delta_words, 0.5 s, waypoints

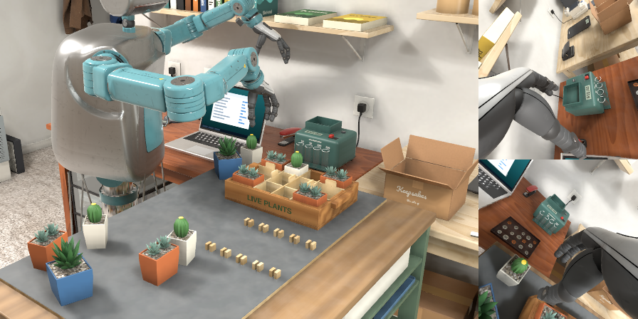R 69 517 1622, 0 100 0, 65 0 76, 62, tips 15 9 125, 21 85 126, 4 85 125. L 116 431 2068, 0 100 0, -99 0 13, 96, tips 15 12 123, 21 -106 124, 4 -106 125. Base. Camera 695, 0 37 93, 100 -1 0

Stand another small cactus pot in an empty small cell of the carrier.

R left 26 down 30 away 35 tipleft 1 open 1t500500500i500500500m500500500 L right 0 B500500500
